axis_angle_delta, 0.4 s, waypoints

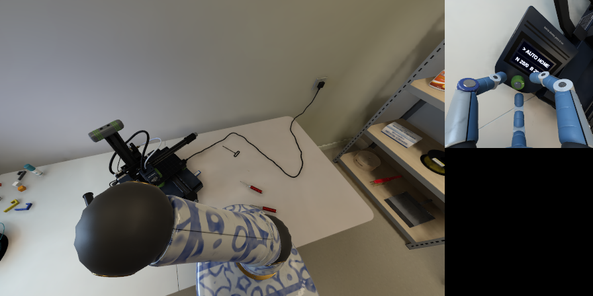R 269 363 800, 30 18 -94, 56 -83 2, 44, tips 0 -32 146, 25 15 148, -25 15 147. Base. Camera 13 130 1529, 61 -17 -78, -27 -96 0

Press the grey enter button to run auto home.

position: -0.2 -0.1 0.7; gripper: 4.3; thumb: 0.0 0.2 0.1; index: 0.0 0.0 -0.1; middle: -0.1 0.0 0.0
base: 0.0 0.0 0.0
